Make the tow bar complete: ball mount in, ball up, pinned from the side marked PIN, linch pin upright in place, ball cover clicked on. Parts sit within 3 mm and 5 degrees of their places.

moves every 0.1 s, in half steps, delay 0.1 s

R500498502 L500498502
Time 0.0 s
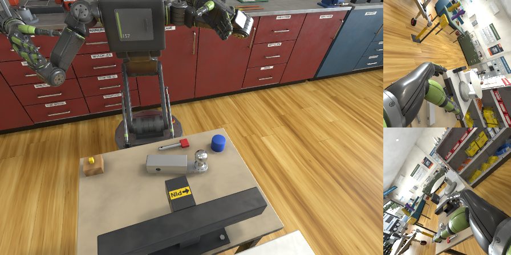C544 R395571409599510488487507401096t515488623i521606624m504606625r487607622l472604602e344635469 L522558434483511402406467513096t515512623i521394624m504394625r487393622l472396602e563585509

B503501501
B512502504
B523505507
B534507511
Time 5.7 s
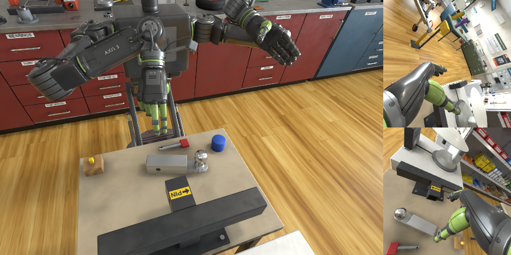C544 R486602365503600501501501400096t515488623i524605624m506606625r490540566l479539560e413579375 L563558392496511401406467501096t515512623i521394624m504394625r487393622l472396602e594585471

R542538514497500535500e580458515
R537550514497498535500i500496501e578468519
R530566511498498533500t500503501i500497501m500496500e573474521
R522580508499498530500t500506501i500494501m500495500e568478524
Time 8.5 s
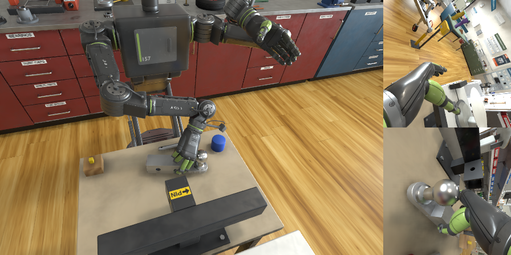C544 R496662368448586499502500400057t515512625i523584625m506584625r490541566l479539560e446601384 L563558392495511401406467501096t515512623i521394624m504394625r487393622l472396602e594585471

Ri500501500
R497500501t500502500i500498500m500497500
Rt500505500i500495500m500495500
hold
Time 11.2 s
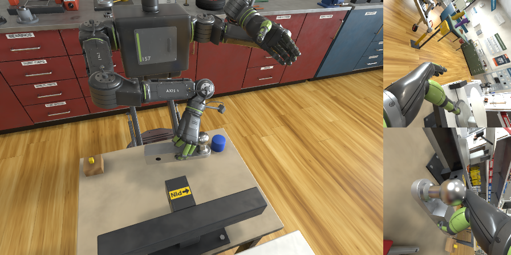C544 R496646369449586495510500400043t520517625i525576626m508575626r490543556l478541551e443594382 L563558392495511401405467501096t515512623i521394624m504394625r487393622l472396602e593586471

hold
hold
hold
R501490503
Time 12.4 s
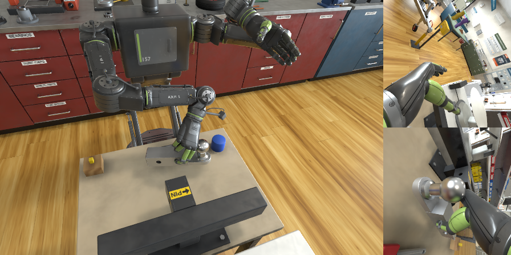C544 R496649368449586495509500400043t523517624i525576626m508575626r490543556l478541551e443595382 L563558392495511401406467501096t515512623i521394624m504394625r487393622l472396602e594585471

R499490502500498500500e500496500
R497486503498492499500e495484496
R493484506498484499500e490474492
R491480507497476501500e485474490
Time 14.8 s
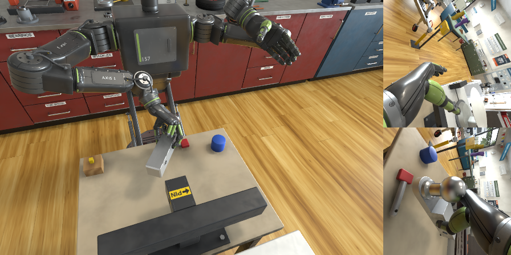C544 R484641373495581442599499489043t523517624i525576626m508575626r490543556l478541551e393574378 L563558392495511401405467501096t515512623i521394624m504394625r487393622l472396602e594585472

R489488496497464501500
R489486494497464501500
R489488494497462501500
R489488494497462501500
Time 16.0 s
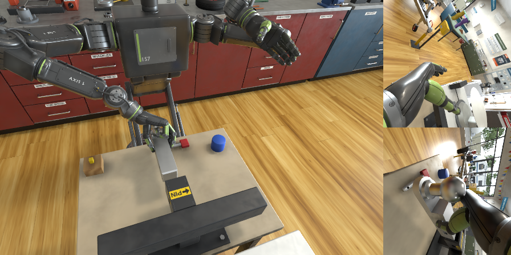C544 R481641369526580445591500543043t523517624i525576626m508575626r490543556l478541551e382563384 L563558392495511401405467501096t515512623i521394624m504394625r487393622l472396602e594585471

hold
hold
Re491510501
Re485530501
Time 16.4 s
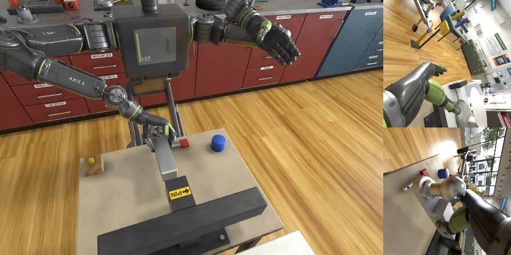C544 R481640369526579445591500543043t523517624i525576626m508575626r490543556l478541551e381565384 L562558392495511401405467501096t515512623i521394624m504394625r487393622l472396602e594585471

Re480542501
Re480546503
R500486504e480546503
Re483552504
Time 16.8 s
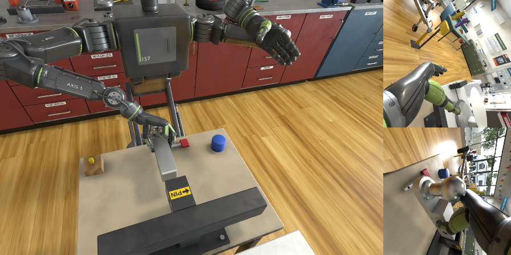C544 R481641369525580445591500542043t523517624i525576626m508575626r490543556l478541551e377575384 L562558392495511401405467501096t515512623i521394624m504394625r487393622l472396602e594585471

Re485558505
Re486556508
Re491548507
Re496532505
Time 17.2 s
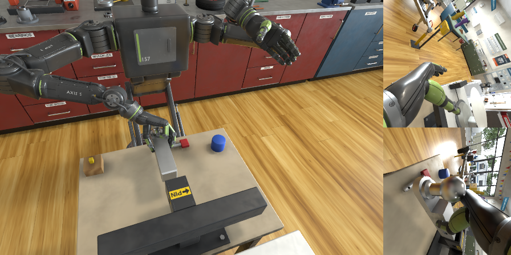C544 R481641370525580445591500542043t523517624i525576626m508575626r490543556l478541551e374585385 L562558392495511401405467501096t515512623i521394624m504394625r487393622l472396602e594585471

hold
R500484504
hold
R499486504498500499500
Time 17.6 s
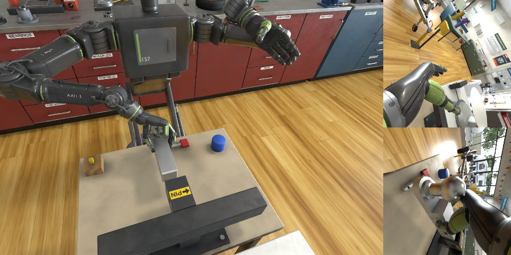C544 R481641370526580445591500543043t523517624i525576626m508575626r490543556l478541551e373589386 L562558392495511401405467501096t515512623i521394624m504394625r487393622l472396602e594585471

R499486502
R506486496498500499500
R513484488496500500500
R517482483496498500500
R515482482496498500500
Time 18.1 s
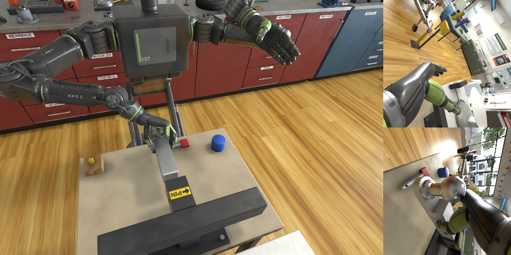C544 R483640367525579444590501543043t523517624i525576626m508575626r490543556l478541551e376589384 L562558392495511401405467501096t515512623i521394624m504394625r487393622l472396602e594585471

R512486485
R507488488
R502488488
R503486486
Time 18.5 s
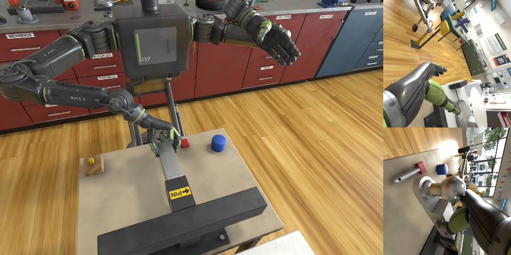C544 R486640363525578443590502543043t523517624i525576626m508575626r490543556l478541551e378588383 L563558392495511401405467501096t515512623i521394624m504394625r487393622l472396602e594585471

R508486478
R512486468
R512486462
R512486462
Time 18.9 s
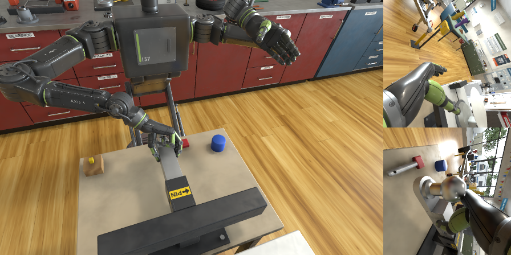C544 R488640358525579443590502543043t524518624i525576626m508574626r490543556l478541551e381588382 L562558392495511401405467501096t515512623i521394624m504394625r487393622l472396602e594585471

R514486463
R514486463
R511484466
R509484471e517498494
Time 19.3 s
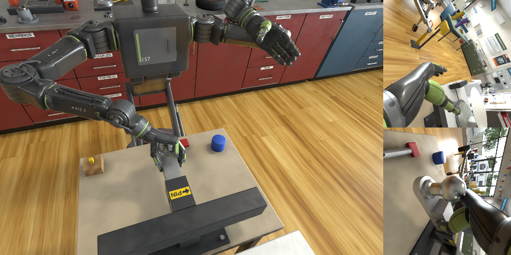C544 R491640349525579444590502543043t524517624i525576626m508574626r490543556l478541551e385587380 L562558392495511401405467501096t515512623i521394624m504394625r487393622l472396602e594585471

R508486479e517494494
R507486481e515496495
R506484483e512500496
R504484484e512500496
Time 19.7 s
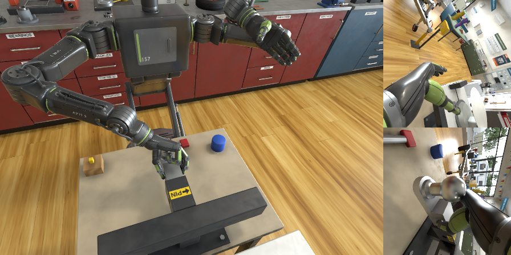C544 R493640342525579444590502543043t524517624i525576626m508574626r490543556l478541551e389587379 L563558392495511401405467501096t515512623i521394624m504394625r487393622l472396602e594585471

Re505496498
R500484500
R500486500497502497500
hold
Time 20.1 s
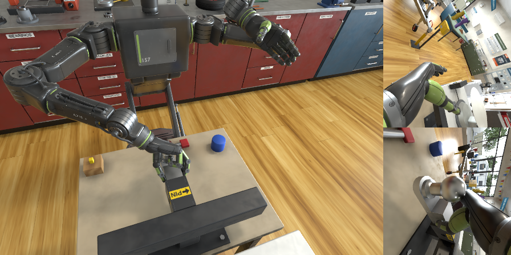C544 R494640340525579444590502543043t524517624i525576626m508574626r490543556l478541551e390587378 L562558392495511401405467501096t515512623i521394624m504394625r487393622l472396602e594586471

hold
R501494498500500500500t497535489i497481496m498483494
Rt499511499i499494500m499495499
Rt500499500i500501500m500501500
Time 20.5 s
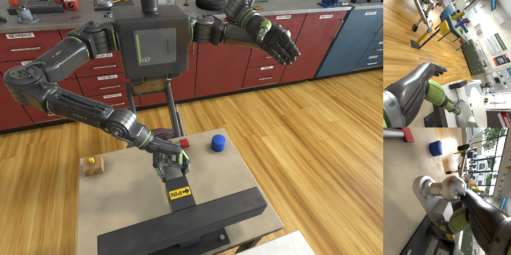C544 R494640340526578444590502543043t524517624i525576626m508574626r490543556l478541551e390588378 L562558392495511401405467501096t515512623i521394624m504394625r487393622l472396602e593586471

Rt499497500i500503500m501503500
Rt498495500i500506500m501506500
Rt494490499i499513499m499512499r500497503l501498503
Rt491491499i499507499m499508499r500498506l501498505
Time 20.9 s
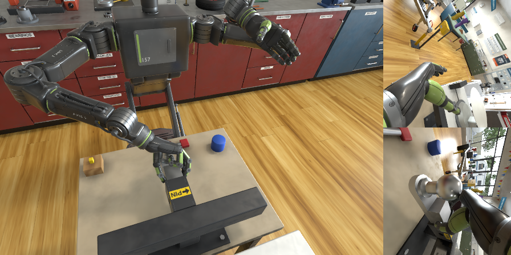C544 R494639340526578443590501543050t525513625i525579626m508578626r490543556l478541551e390587378 L563558392495511401405467501096t515512623i521394624m504394625r487393622l472396602e594586471

Rt492497500i499502500m498504500r500499505l500499504
R497496503t495499500i499500500m499502500r500500503l500499502
R496474505r500500502l500500502
R495446509t499495500i500506500m500506500r500500502
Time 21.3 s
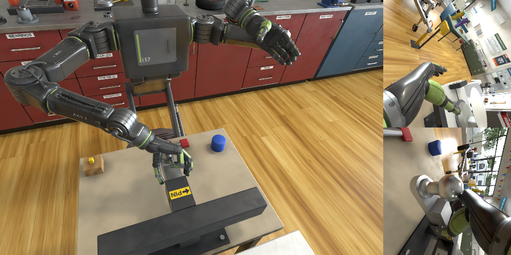C544 R494639340526578443590502543064t516506624i524586626m507586625r490541561l478540555e390587378 L563558392495511401405467501096t515512623i521394624m504394625r487393622l472396602e594586471

R489420513i500505500r500500502e488460504
R477408515504502500500t499494500i500506500m500506500r500500502l501500502e478456509
R450416513512508496500m500504500r500500502e452468518
R423440512519512494500r500500502e434486528
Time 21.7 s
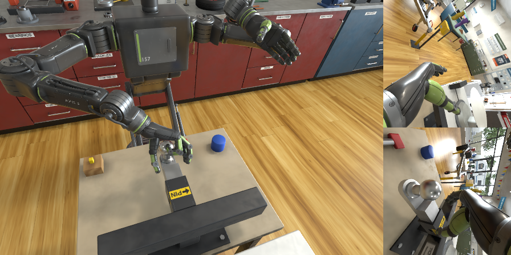C544 R491622342526579444591500542076t515501624i524593625m507592625r490540564l479539558e384579381 L563558392495511401406467501096t515512623i521394624m504394625r487393622l472396602e594585471

R404460506522514493500t500499500i500501500r500500502l500500502e421492539
R395484507526514493500l500500501
R392486504526514493500
R392488504528516493500
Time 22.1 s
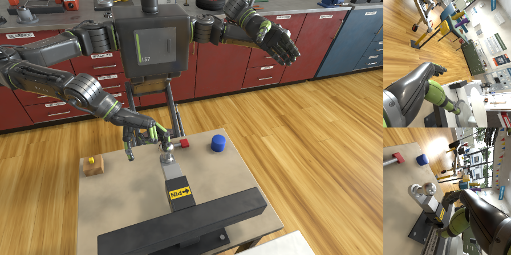C544 R473615344525585454594491533080t515499624i524594625m507594625r490540566l479539559e371579387 L562558392495511401405467501096t515512623i521394624m504394625r487393622l472396602e594586471

R393490505528516493500
R393490507526516493500
R393490505526516493500e444504558
R392490504526516493500e454498555
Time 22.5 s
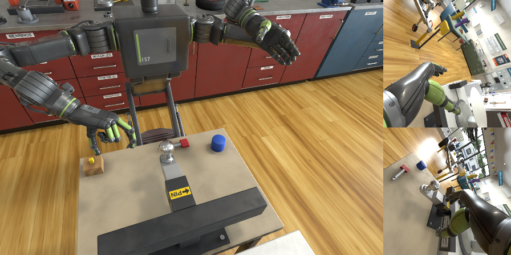C544 R447613346525592470596479517080t515499624i524594625m507594625r490541566l479539559e353582402 L562558392495511401405467501096t515512623i521394624m504394625r487393622l472396602e594585471

R392490504528514493500
R393492505528514493500
R397490506526516493500
R404490505524514494500
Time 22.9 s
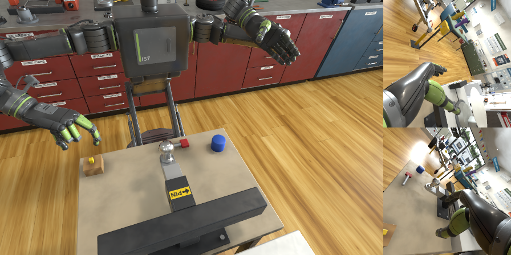C544 R427612347528595484596472503080t515499624i524594625m507594625r490541566l479539559e347582410 L562558392495511401405467501096t515512623i521394624m504394625r487393622l472396602e594585471

R424492503518510496500
R447494504513508499500
R475496503
hold
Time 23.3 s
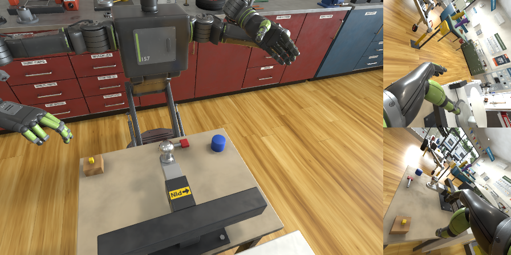C544 R409610348531595496595469490080t515499624i524594625m507594625r490541566l479539559e343582417 L562558392495511401405467501096t515512623i521394624m504394625r487393622l472396602e594585471

R502498501500500500500
hold
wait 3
R503496503
hold
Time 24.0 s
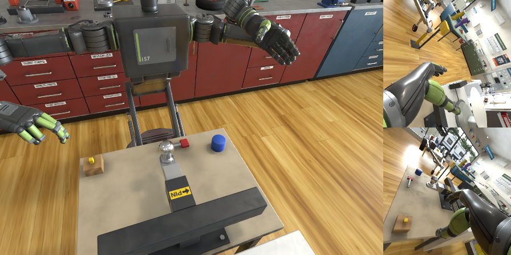C544 R409610348531595496595469490080t515499624i524594625m507594625r490541566l479539559e343582417 L562558392495511401405467501096t515512623i521394624m504394625r487393622l472396602e594585471

R501496503
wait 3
Rt500499500i498502500m499493499
Rt500495500i496506500m498473490
Rt500491500i493509499m499454468
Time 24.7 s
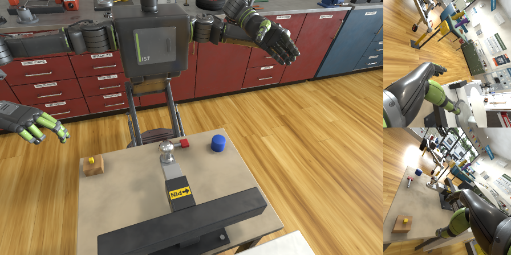C544 R409610348531595496595469490079t515499624i523595625m506590625r490541566l479539559e343582417 L562558392495511401405467501096t515512623i521394624m504394625r487393622l472396602e594585471

Rt500490499i493509498m500459454
Rm501477464
hold
Rm501498493
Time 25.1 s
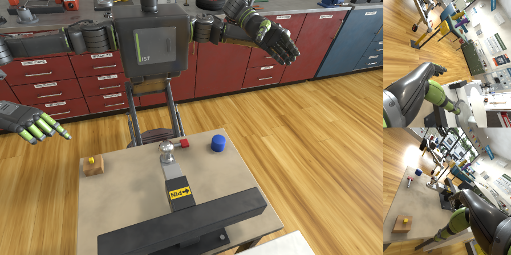C544 R409610348531595496595469490071t515488623i515605624m506544579r490541566l479539559e343582417 L562558392495511401405467501096t515512623i521394624m504394625r487393622l472396602e594585471

Rm501500495
hold
Rm500500498
R503498503
R515500510499492502500
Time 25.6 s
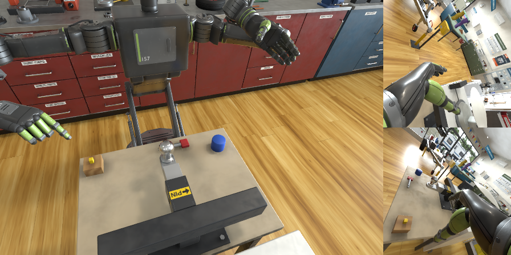C544 R409610348531595496595469490072t515488623i515605624m506544575r490541566l479539559e343582417 L562558392495511401405467501096t515512623i521394624m504394625r487393622l472396602e594585471

R530502518499482504500
R546504526499474508500
R556508532498468510500
R566508535496464509500
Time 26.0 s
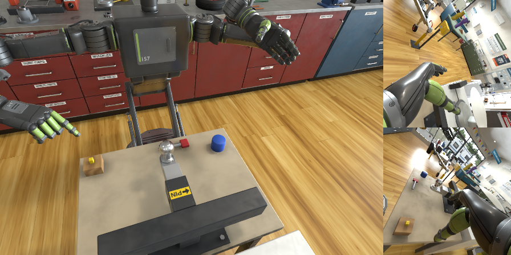C544 R416611352527596499596473504072t515488623i515605624m506543574r490541566l479539559e346582412 L562558392496511401405467501096t515512623i521394624m504394625r487393622l472396602e594585471

R568508536497464507500e530494460
R565508537497464507500e533490459
R565508537496462509500
R565508537496462509500
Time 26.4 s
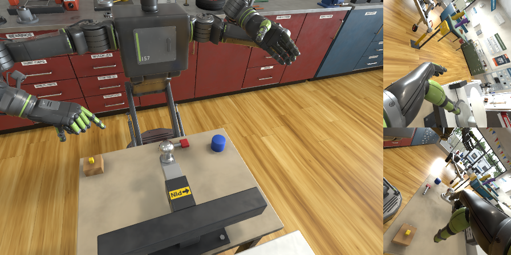C544 R430614360521598504593479531071t515488623i515606624m506543574r490541566l479539559e353581402 L562558392495511401405467501096t515512623i521394624m504394625r487393622l472396602e594585471

R565508537498464510500
R565508537498464510500
R565508537497464507500
R563508537497464507500e557494455
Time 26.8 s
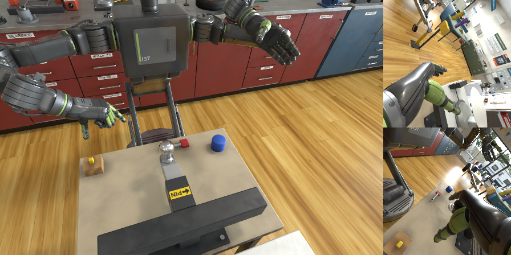C544 R444616367512599507582487555071t515488623i515606624m506543574r490541566l479539559e364581392 L562558392496511401405467501096t515512623i521394624m504394625r487393622l472396602e594585471

R562508538496464509500e564490456
R565508537496462509500e569488458
R565510537497462507500
R561512536499464508500
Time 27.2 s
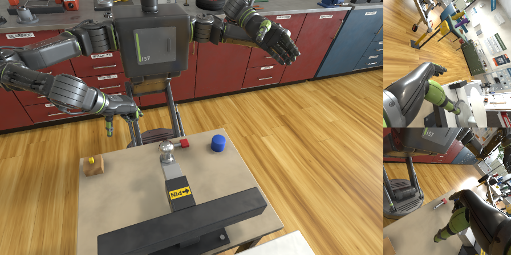C544 R457618375504600506564493576071t515488623i515606624m506543574r490541566l479539559e379579383 L562558392495511401405467501096t515512623i521394624m504394625r487393622l472396602e593586471

R561514536497464507500
R559520535497464507500
R560522533498462506500
R560526533499462504500e591506481
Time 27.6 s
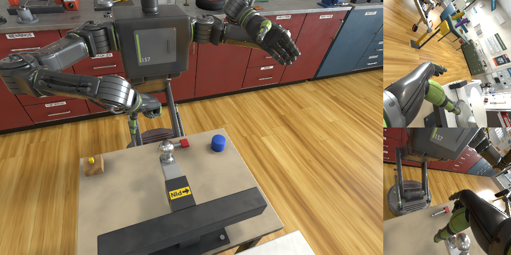C544 R470622382496600505541497591071t515488623i515606624m506543574r490541566l479539559e397580377 L562558392495511401405467501096t515512623i521394624m504394625r487393622l472396602e593586471

R558526533499464504500e590504487
R556528532499464504500e590504493
R554532531499462504500
R557528530499462504500
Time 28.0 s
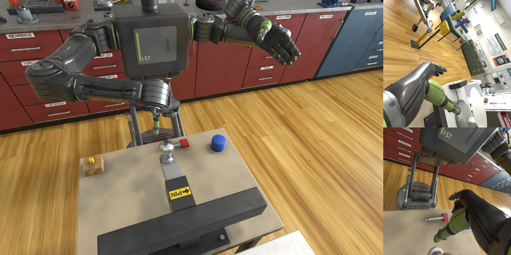C544 R482628388492600503518498598071t515488623i515606624m506543574r490541566l479539559e412581375 L563558392496511401405467501096t515512623i521394624m504394625r487393622l472396602e594585471

R554528531499462504500
R554530531497462503500
R553536531496464505500t500504501i500492502
R542552524497468507500t500511502i500489502e586518528
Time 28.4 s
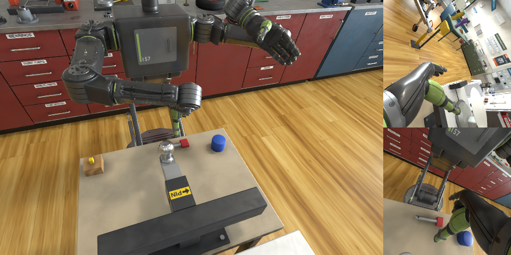C544 R494634395489599499489500599071t515488623i515606624m506543574r490541566l479539559e432584377 L563558392496511401406467501096t515512623i521394624m504394625r487393622l472396602e594585471

R528568517496474509500t500511501i500486501e570528529
R512564507496482509500t500513500i500487500e551528523
R499550502497490507500t500510500i500490500
R494528498t500509500
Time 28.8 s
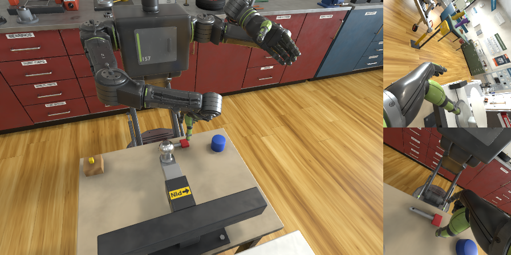C544 R501647398482598495470500595052t515500625i515590625m506543574r490541566l479539559e447590383 L563558392495511401406467501096t515512623i521394624m504394625r487393622l472396602e594585471

R496512500
R497504501500500500500t500507500i500492500m500500499r500500499
Rt500501500i500499500m500500501r500499500
Rt500507500i500492500m500500499r500500499l500500499
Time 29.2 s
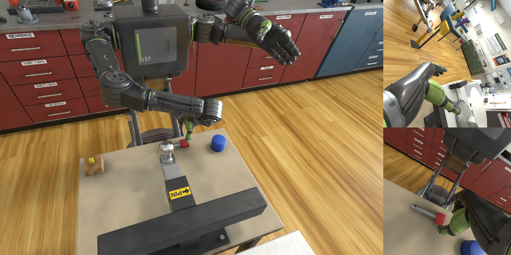C544 R500652398481598494469500595039t515509625i515583626m506543574r490541566l479539559e449592384 L563558392495511401405467501096t515512623i521394624m504394625r487393622l472396602e593585471

Rt500499500i500504500m500500501r500500501l501500500
hold
Rl500500501
Rt500498500
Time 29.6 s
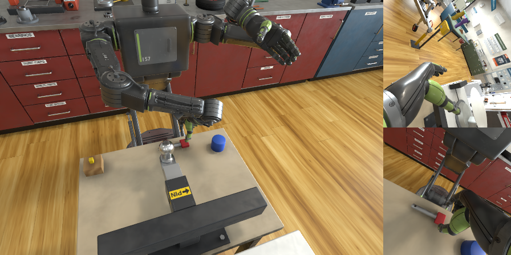C544 R500652398481598494468500595036t515511625i515582626m506543574r490540566l479539559e449592384 L563558392495511401406467501096t515512623i521394624m504394625r487393622l472396602e593585471

R496496500
hold
R496498500
hold
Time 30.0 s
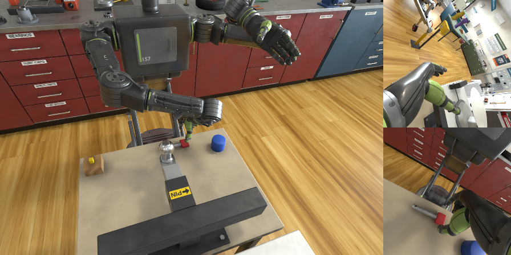C544 R500652398481598494469500595039t515510625i515584626m506543575r490540567l478539560e448592384 L563558392495511401406467501096t515512623i521394624m504394625r487393622l472396602e593585471

hold
R497516503
R497532507e500534506
R497540507500498500500t500506500i500494500m500500499r500500499l501500499e501540509
R496536505t500503500i500497500l501500500
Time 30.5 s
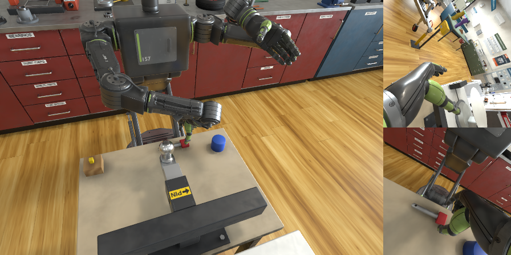C544 R500656398481598494468500595039t515510625i515584626m506543575r490540567l478539560e448597384 L563558392495511401406467501096t515512623i521394624m504394625r487393622l472396602e594585471

R497534503t501512499i501488499l500500499
R499532502t500501500i500499500l500500501
R497530501t500507499i500492499r500500499l500500499
R497526501t499496500i499504500m500500501r500500501l501500500
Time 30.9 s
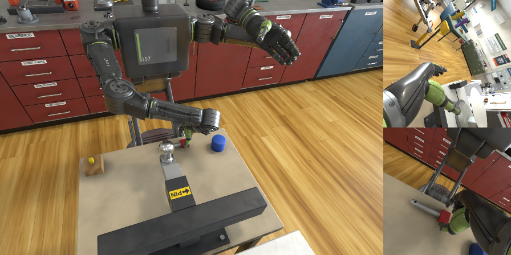C544 R500663399481598494468500595027t515518624i516575625m506543574r490540566l479539559e449600386 L563558392495511401406467501096t515512623i521394624m504394625r487393622l472396602e594585471

R497516501t500497500
Rr500500501
hold
R498500499t500505500i500495500
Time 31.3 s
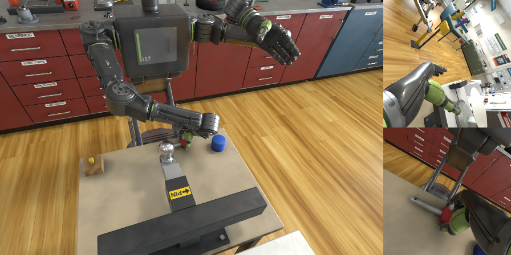C544 R500667399481598494468500595030t515516624i515579625m506543575r490540566l479539559e449603386 L563558392495511401406467501096t515512623i521394624m504394625r487393622l472396602e594585471

Ri500495500
Ri500495500
Rt500505500i500495500
hold
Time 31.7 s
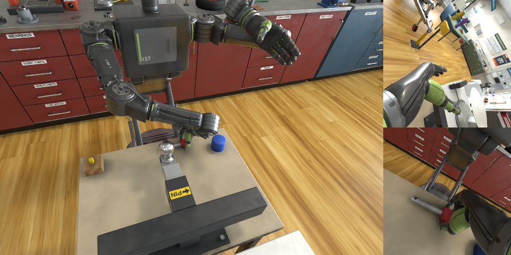C544 R500667398481598493468500595025t515518624i515574625m506543575r490540566l479539559e449603386 L563558392495511401406467501096t515512623i521394624m504394625r487393622l472396602e594585471

Rt500504500i500495500
Rt500508499i501493499m500500499r500500499
Rt502526493i504475493m500500497r500500497l500500498
Rt504542483i506461482
Rt505546479i507457478m500500497r500500497l500500497
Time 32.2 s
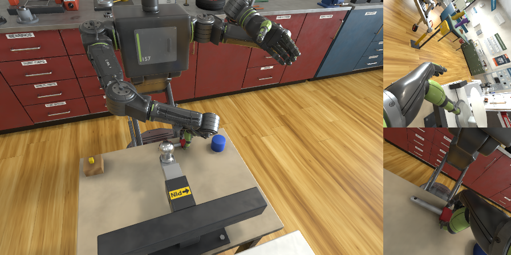C544 R500667399481598493468500595020t516521624i516570625m506543573r490540565l479539558e449603386 L563558392495511401406467501096t515512623i521394624m504394625r487393622l472396602e594585471

Rt505547479i506456477m500500497r500500497
Rt505546479m500500497r500500497l501500497
Ri507455477m500500497r500500497
Rm500500497r500500497l501501498
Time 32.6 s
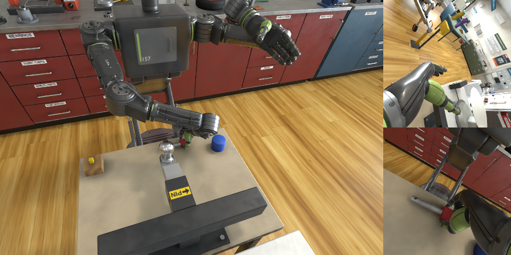C544 R500667399481598494468500595019t515524624i516572625m506543569r490540561l479539555e449603386 L563558392495511401406467501096t515512623i521394624m504394625r487393622l472396602e594585471

Rt506544479m500500497l500500498
R497494501m500500497r500501497l500500498
R497474501
R497452501t505540482i507455478m500500497l500501498
